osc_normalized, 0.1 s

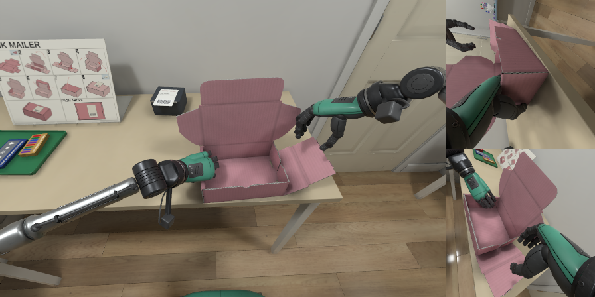R 476 -244 942, -4 9 -100, 71 71 4, 50, tips 15 14 124, 22 80 125, 4 79 125, -12 80 122, -27 82 110. L 487 50 803, 66 8 -75, -13 99 0, 6, tips 15 -40 124, 22 -59 126, 4 -63 124, -13 -67 121, -28 -62 109. Base. Head -2 41. Camera 139 -3 1289, 67 -2 -74, -3 -100 0

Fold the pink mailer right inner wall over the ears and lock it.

[-0.006, -0.049, 0.018, 0.055, 0.060, -0.073, -0.04, 0.000, 0.000, 0.000, 0.000, 0.000, 0.000, 0.000, 0.000, 0.000, 0.000, 0.000, 0.000, 0.000, 0.000, 0.000, 0.000, 0.000, 0.000, 0.000, 0.000, 0.000, 1.00, 0.000, 0.000, 0.000, 0.000, 0.000, 0.000, 0.000, 0.000, 0.000, 0.000, 0.000, 0.000, 0.000, 0.000, 0.000, 0.000, 0.000, 0.000, 0.000, 0.000]
